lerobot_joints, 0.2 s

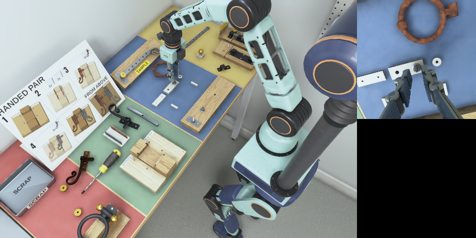R joints 0 32 -1 98 0 50 -7, 540 -8 63, 0 0 -100, 11 -99 0, 22. Torso joints 363. Base. Camera -68 633 1045, 37 -41 -83, -74 -67 -1
{"j1.pos": 0.0, "j2.pos": 32.3, "j3.pos": -0.9, "j4.pos": 97.7, "j5.pos": 0.3, "j6.pos": 50.2, "j7.pos": -7.5, "grip.pos": 16, "t1.pos": 363.2, "forward.pos": 0.0, "left.pos": 0.0, "turn_left.pos": 0.0}

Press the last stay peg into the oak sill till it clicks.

{"j1.pos": 0.1, "j2.pos": 33.4, "j3.pos": -0.9, "j4.pos": 98.4, "j5.pos": 0.3, "j6.pos": 48.5, "j7.pos": -7.6, "grip.pos": 16, "t1.pos": 363.2, "forward.pos": 0.0, "left.pos": 0.1, "turn_left.pos": 0.0}
